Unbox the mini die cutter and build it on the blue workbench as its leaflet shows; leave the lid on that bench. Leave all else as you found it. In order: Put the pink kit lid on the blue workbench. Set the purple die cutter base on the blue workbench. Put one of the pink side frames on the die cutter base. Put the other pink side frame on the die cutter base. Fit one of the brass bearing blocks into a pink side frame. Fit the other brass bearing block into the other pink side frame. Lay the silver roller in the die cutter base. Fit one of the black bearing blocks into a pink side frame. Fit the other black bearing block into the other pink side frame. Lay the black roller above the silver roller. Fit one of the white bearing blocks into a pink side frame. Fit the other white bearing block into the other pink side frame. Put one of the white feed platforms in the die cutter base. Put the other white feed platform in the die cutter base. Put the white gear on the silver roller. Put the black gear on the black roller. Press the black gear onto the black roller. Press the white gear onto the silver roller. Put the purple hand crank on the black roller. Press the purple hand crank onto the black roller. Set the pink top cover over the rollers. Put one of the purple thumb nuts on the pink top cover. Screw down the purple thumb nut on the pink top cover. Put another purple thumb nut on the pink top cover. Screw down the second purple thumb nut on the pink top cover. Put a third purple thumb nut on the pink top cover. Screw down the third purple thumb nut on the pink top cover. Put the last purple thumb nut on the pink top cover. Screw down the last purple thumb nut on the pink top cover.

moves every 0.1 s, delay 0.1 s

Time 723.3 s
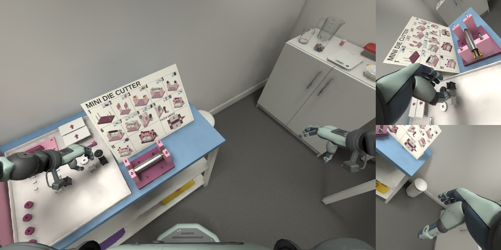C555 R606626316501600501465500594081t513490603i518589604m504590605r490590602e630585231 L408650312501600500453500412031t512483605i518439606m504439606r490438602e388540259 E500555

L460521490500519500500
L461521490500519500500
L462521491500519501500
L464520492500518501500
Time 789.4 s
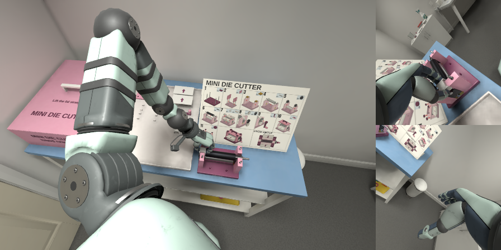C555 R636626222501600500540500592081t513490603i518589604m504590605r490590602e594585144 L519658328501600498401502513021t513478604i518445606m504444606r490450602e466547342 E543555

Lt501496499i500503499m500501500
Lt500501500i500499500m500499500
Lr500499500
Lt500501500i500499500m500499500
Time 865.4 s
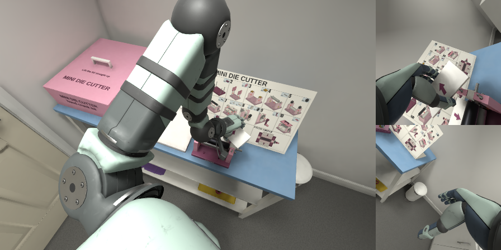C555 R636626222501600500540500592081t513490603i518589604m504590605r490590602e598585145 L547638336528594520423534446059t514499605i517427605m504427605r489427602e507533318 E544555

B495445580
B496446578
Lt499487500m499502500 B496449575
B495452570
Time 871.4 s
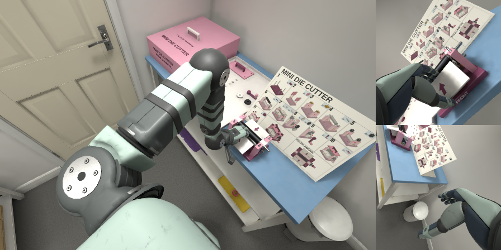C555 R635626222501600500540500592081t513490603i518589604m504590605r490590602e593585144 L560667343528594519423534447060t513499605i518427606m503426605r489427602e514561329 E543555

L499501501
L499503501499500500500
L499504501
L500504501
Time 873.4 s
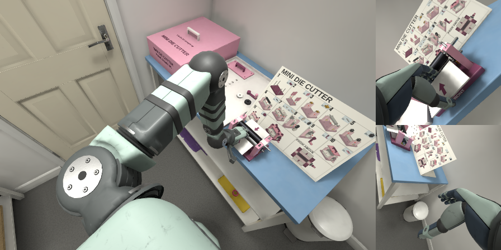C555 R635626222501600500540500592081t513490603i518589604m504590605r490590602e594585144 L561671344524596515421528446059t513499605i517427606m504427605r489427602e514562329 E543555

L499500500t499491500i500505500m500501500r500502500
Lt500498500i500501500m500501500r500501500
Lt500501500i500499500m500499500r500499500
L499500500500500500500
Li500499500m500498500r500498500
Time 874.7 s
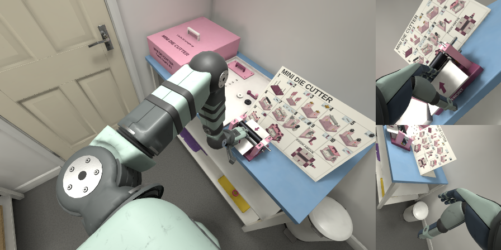C555 R636626222501600500540500592081t513490603i518589604m504590605r490590602e594585144 L560670344524596515421528445072t513504605i517419606m503420606r489418602e514562329 E543555

L498487500
L497487499
L496487499
L495484498m500498500
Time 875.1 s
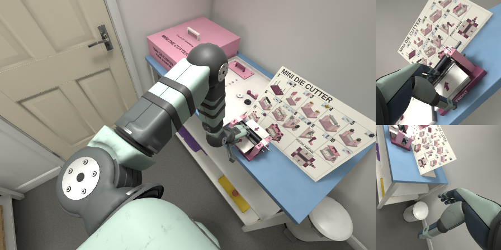C555 R635626222501600500540500592081t513490603i518589604m504590605r490590602e593585144 L559665343524596516421529446077t513503605i517418606m503410604r489418602e512557329 E543555

L494477497m501506501
L493472496m501508501
L494474496
L495481497
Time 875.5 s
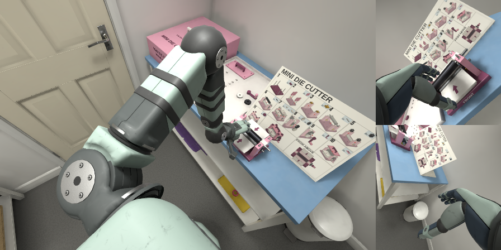C555 R635626222501600500540500592081t513490603i518589604m504590605r490590602e593585144 L558654342524596516421529446073t513503605i517418606m504417605r489418602e510546327 E543555

L497490499
hold
hold
hold
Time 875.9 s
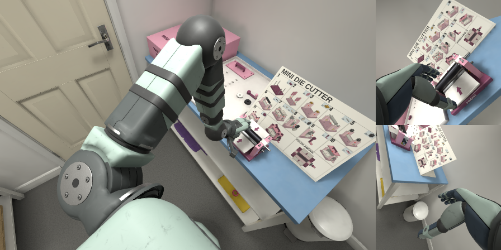C555 R635626222501600500540500592081t513490603i518589604m504590605r490590602e593585144 L557652342524596516421528446073t513503605i517418606m504418605r489418602e509544327 E543555

hold
hold
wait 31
E491500
E470500
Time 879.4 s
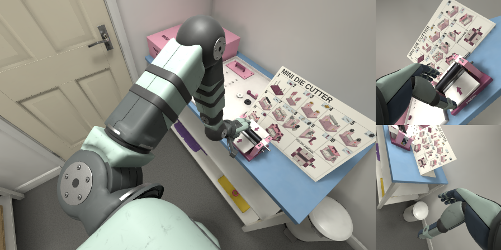C555 R635626223501600500539500592081t513490603i518589604m504590605r490590602e594585145 L556652342524596516421528445073t513503605i517418606m504418605r489418602e508544327 E543555

E441501
E410501
E383501
E360501
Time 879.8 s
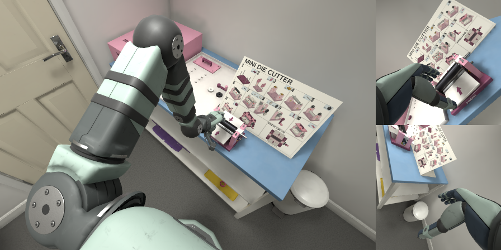C556 R631626266501600500507500600081t513490603i518589604m504590605r490590602e617585178 L518652353517596522443528423073t513503605i517418606m504418605r489418602e477544323 E524555

E346501
E339502
E342502
E353501
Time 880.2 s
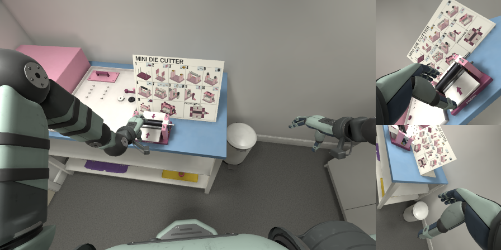C556 R582626338501600501443500582081t513490603i518589604m504590605r490590602e626585261 L439652336500596528504528404073t513503605i517418606m504418605r489418602e426544287 E486556

E374501
E400501
E432501
hold
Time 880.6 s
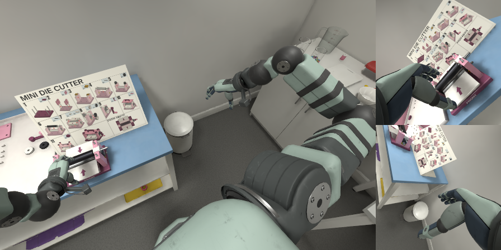C556 R524626362500600501412500547081t513490603i518589604m504590605r490590602e599584314 L399652294486596525547528417073t513503605i517418606m504418605r489418602e410544245 E458556

hold
hold
hold
hold
hold
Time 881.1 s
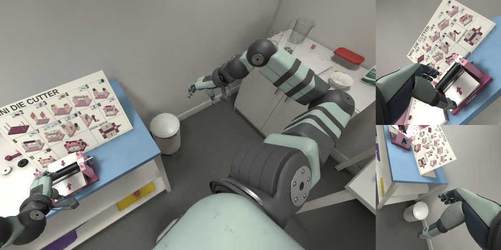C556 R517626363500600501409500542081t513490603i518589604m504590605r490590602e594584319 L396652288485596524552528419073t513503605i517418606m504418605r489418602e409544240 E455556

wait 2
Ri499500500m500494500r500499500
Ri498500500m500472495r500483501
Ri496500500m501453477r500456489
Ri496500500m501456464r501447464
Rm504475466r501463455
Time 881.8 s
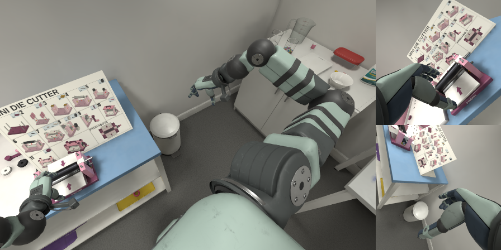C556 R517626363500600501409500542064t513490603i514589604m503544585r490547591e594584319 L396652288485596524552528419073t513503605i517418606m504418605r489418602e409544240 E455556

Rm502492479r502486467
Rm500498493
Rm500500495r501500495
Rm500500497r500501496
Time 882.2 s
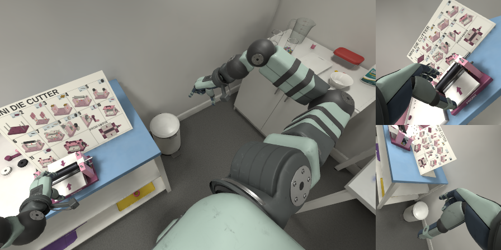C556 R517626363500600501409500542060t513490603i513588604m505536565r492533558e594584319 L396652288485596524552528419073t513503605i517418606m504418605r489418602e409544240 E455556

hold
R500499498501501500500t500508502i500498501 L499499496
R500499498502504499500t499511501i499494501 L496495487500500499500
R500499498503508498500t499513501i499491501 L493490477499501499500
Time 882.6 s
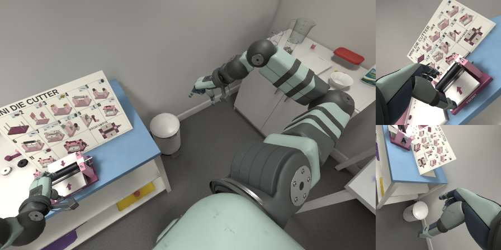C556 R517626363501600502410500544053t513495604i513585605m505537562r491534555e594585319 L395651286486596524552528419073t513503605i517418606m504418605r489418602e408543238 E455556

R500499497505513497500t500512500i500490500 L489486465497502498500
R499499497506516497500t500505500i500490500 L486483457496502497500
R499498497506516496500t500505500i500496500 L485481453496503497500
R499498498506517496500i500495500 L485481452496503497500
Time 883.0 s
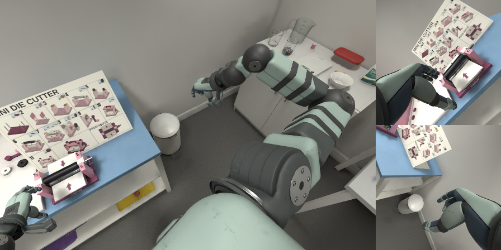C556 R517626363507599509422500562037t513506604i513574605m505537562r491534555e593583321 L389644270489598519550522416073t513503605i517418606m504418605r489418602e405535226 E455556

R499499498506517495500t500506500i500496500 L485482453496503497500
R499500498506517495500t501515499i501486499m500500498r500500498 L484481453496503497500
R498500499505517494500t500500501i500499500m499500500r500499500 L484481452496503497500
R496500498504517494500t500496500m500500501r500500501 L485482453496502498500
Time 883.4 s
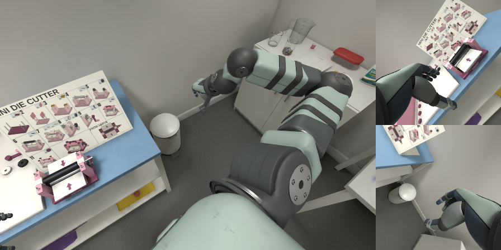C556 R517626364518597515440499580023t513515604i513565605m505537561r491534554e586572329 L382636250494599514547515413073t513503605i517418606m504418605r489418602e405527209 E455556

R496500498504515495500m500500501e460450524 L487484458496502498500
R499500498503514495500e459448517 L488485463496502498500
R501498500503514495500e453449512 L488485463496502498500
R500500499502516494500e441450509 L488484460496502498500
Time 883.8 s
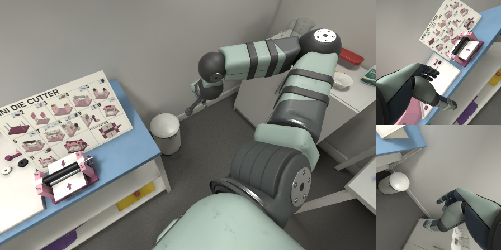C556 R517626364529594515458499591033t512508604i513570605m505537562r491534556e569551337 L377629233497600508545509411073t513503605i517418606m504418605r489418602e409521199 E455556

R499500499501517493500e434454503 L488484462497502498500
R498500498501517493500e433463497 L491488470497501498500
R498500499501517493500e438473494 L494492481498501499500
R499500500501517493500e446483493 L498496491
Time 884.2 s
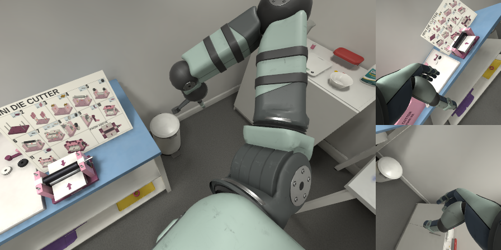C556 R517626364542590508483500599033t512508604i513570605m505537562r491534556e542535337 L373624221500600504543504410073t513503605i517418606m504418605r489418602e413518194 E455556

R500500501500515493500e457491493
R500500500500511495500
R501500500500507497500e481498496
hold
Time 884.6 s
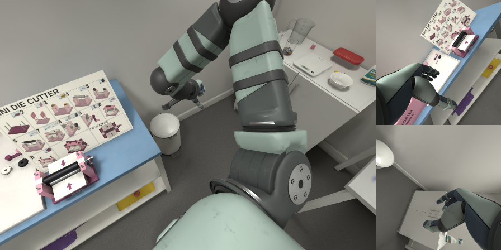C556 R517626364550587500500500600033t512508604i513570605m505537562r491534556e528532334 L373624220500600504542504410073t513503605i517418606m504418605r489418602e413518193 E455556

hold
hold
hold
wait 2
R501500500 L502499501
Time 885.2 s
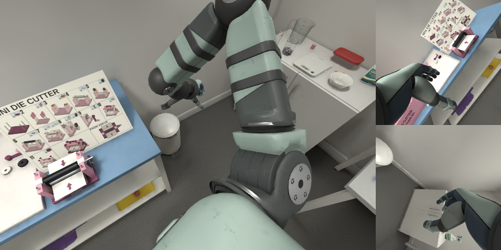C556 R517626364550586500501500600033t512508604i513570605m505537562r491534556e528532334 L373624220500600504542504410073t513503605i517418606m504418605r489418602e413518194 E455556

hold
hold
hold
B501501501
B506505505
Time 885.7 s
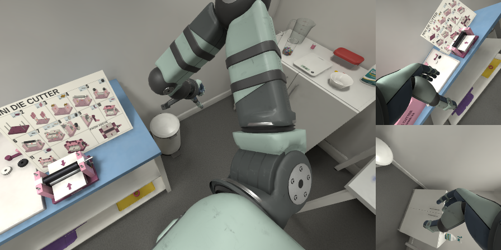C556 R517626364550586500501500600033t512508604i513570605m505537562r491534556e527532334 L373624220500600504542504410073t513503605i517418606m504418605r489418602e413518194 E455556

B512510512
B519516519
R496500499 B526522525
L496502498500500499500 B532528530
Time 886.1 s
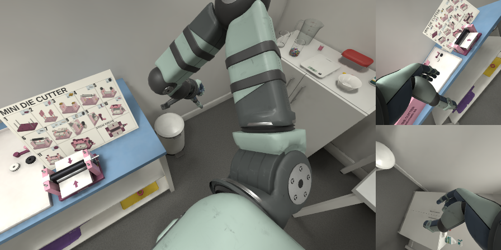C556 R516626364550587500501500600033t512508604i513570605m505537562r491534556e522532335 L372623221499600504542504410073t513503605i517418606m504418605r489418602e409518193 E455556

L498502498 B537532535
B541536540
B545540544
B548543547
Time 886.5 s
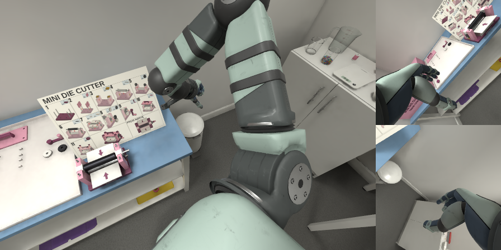C556 R517626364550586500500500600033t512508604i513570605m505537562r491534556e522532334 L373624220500600504542503410073t513503605i517418606m504418605r489418602e409518192 E455556

B550545549
B551547551
B552547551
B552546551
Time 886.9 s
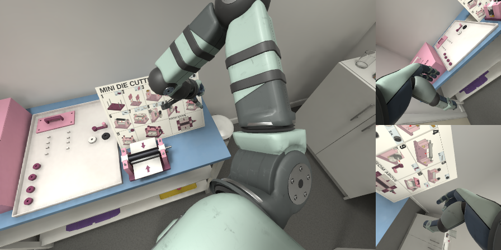C556 R517626364550586500501500600033t512508604i513570605m505537562r491534556e522532334 L373624220500600504542503410073t513503605i517418606m504418605r489418602e410518192 E455556

B550545550
B548544548
B545540544
B542537541
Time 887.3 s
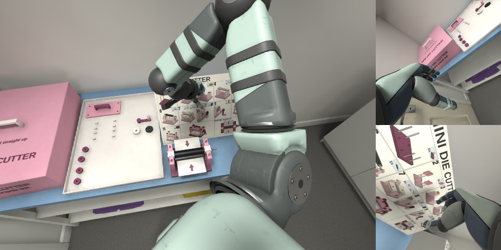C556 R518626364550586500501500600033t512508604i513570605m505537562r491534556e524532334 L373624220500600504542503410073t513503605i517418606m504418605r489418602e411517192 E455556

B537533537
B533529532
B527523526
B520517519
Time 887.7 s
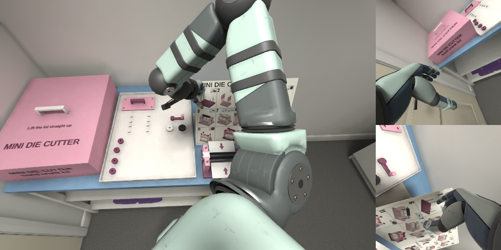C556 R518626364551586500501500600033t513508604i513570605m505537562r491534556e527532334 L374624220501600504542503410073t513503605i517418606m504418605r489418602e413517193 E455556

B514511513
B507506507
hold
hold
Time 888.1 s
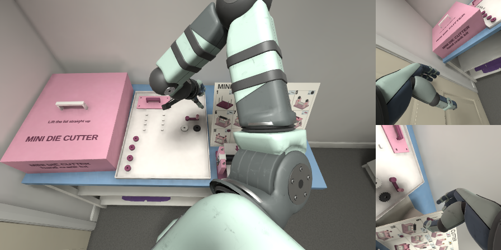C556 R518626364550586500501500600033t513508604i513570605m505537562r491534556e530532334 L374624220500600504542503410073t513503605i517418606m504418605r489418602e414517194 E455556

hold
hold
hold
L499500500
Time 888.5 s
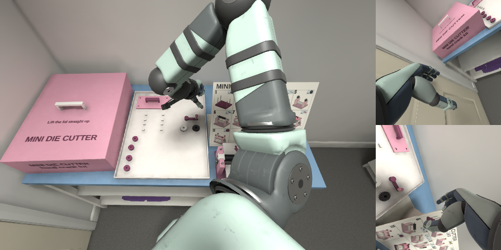C556 R517626364550586500501500600033t513508604i513570605m505537562r491534556e527532334 L373624220500600504542504410073t513503605i517418606m504418605r489418602e412518194 E455556

hold
hold
R501501499
R498509500e488503500
